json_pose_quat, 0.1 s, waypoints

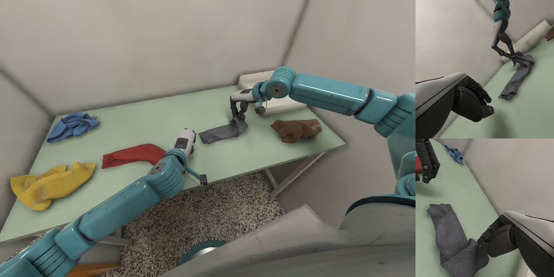R 542 -312 876, 6 1 -100, 91 42 6, 0, tips 14 37 125, 19 50 125, 3 47 125. L 481 -94 857, 44 -24 -87, -76 42 -50, 8, tips 15 -35 124, 21 -58 125, 4 -58 125. Base. Head -22 52. Camera 157 -28 1305, 57 -23 -79, -38 -93 0
{"right": {"position": [0.542, -0.312, 0.876], "rotation": [0.023, 0.539, 0.842, 0.020], "gripper": 0.000, "thumb": [0.014, 0.037, 0.125], "index": [0.019, 0.050, 0.125], "middle": [0.003, 0.047, 0.125]}, "left": {"position": [0.481, -0.094, 0.857], "rotation": [0.135, -0.491, 0.832, -0.221], "gripper": 0.008, "thumb": [0.015, -0.035, 0.124], "index": [0.021, -0.058, 0.125], "middle": [0.004, -0.058, 0.125]}, "base": [0.000, 0.000, 0.000], "head": [-0.385, 0.908]}

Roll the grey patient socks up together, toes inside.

{"right": {"position": [0.556, -0.314, 0.876], "rotation": [0.085, 0.588, 0.799, 0.090], "gripper": 0.001, "thumb": [0.017, 0.058, 0.118], "index": [0.019, 0.037, 0.120], "middle": [0.005, 0.042, 0.123]}, "left": {"position": [0.482, -0.094, 0.857], "gripper": 0.007}, "head": [-0.382, 0.908]}
